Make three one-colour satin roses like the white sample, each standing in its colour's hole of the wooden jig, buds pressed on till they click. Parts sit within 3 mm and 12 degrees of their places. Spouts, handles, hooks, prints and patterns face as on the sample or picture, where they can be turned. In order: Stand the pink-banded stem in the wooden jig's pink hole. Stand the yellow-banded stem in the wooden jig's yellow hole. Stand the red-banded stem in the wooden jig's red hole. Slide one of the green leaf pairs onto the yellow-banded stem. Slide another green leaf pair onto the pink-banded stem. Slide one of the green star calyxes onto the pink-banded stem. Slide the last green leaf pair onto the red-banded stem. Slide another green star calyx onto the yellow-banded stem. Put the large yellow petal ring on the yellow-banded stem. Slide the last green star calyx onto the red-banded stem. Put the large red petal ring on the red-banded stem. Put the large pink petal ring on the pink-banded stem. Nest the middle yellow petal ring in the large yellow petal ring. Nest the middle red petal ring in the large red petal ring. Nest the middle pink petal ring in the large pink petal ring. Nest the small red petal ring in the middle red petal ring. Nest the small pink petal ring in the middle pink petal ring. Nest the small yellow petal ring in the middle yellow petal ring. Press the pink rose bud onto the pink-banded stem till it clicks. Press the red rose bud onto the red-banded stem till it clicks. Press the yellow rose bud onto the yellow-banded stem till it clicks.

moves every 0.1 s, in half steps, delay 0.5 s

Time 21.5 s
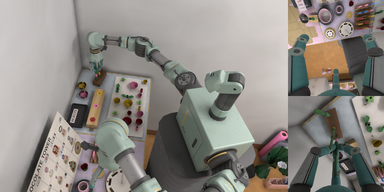C551 R452785523500600500542500409004t500491647i508505647m490506646e522721509 L493708332500600500475500597142t500582647i571459647m429459647e538661278

R495488370
R510486371
R531480376
R543478384
R548480399
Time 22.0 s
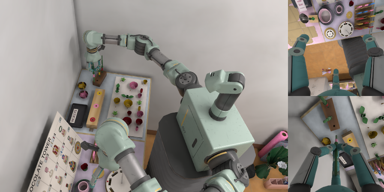C551 R449778509500600500542500409004t500491647i508505647m490506646e519719508 L493708331500600500475500597142t500582647i571459647m429459647e538661278

R544484416
R533494439
R524500459
R513506478
R507504491
